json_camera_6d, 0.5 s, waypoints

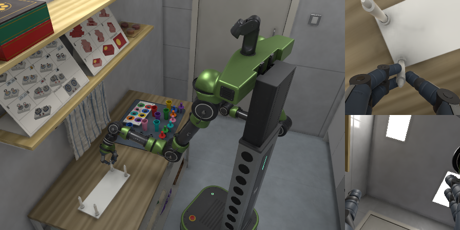R 258 -247 1716, -14 -84 -52, 76 25 -60, 126, tips 0 -75 146, 12 74 147, -12 74 147. L -365 275 1661, 1 78 62, -77 40 -49, 4, tips 0 12 145, 12 -10 147, -12 -9 146. Base. Camera 2122, 1 -78 -63
{"right": {"position": [0.258, -0.247, 1.716], "rotation": [-0.635, 0.478, -0.607, 0.760, 0.247, -0.601], "gripper": 0.126, "thumb": [0.000, -0.075, 0.146], "index": [0.012, 0.074, 0.147], "middle": [-0.012, 0.074, 0.147]}, "left": {"position": [-0.365, 0.275, 1.661], "rotation": [0.632, 0.475, -0.612, -0.775, 0.399, -0.491], "gripper": 0.004, "thumb": [0.000, 0.012, 0.145], "index": [0.012, -0.010, 0.147], "middle": [-0.012, -0.009, 0.146]}, "base": [0.000, 0.000, 0.000]}

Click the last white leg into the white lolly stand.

{"right": {"position": [0.257, -0.247, 1.716], "rotation": [-0.635, 0.478, -0.607, 0.760, 0.247, -0.601], "gripper": 0.126, "thumb": [0.000, -0.075, 0.146], "index": [0.012, 0.074, 0.147], "middle": [-0.012, 0.074, 0.147]}, "left": {"position": [-0.365, 0.276, 1.662], "rotation": [0.632, 0.475, -0.612, -0.775, 0.398, -0.491], "gripper": 0.008, "thumb": [0.000, 0.015, 0.145], "index": [0.012, -0.012, 0.147], "middle": [-0.012, -0.011, 0.147]}, "base": [0.000, 0.000, 0.000]}
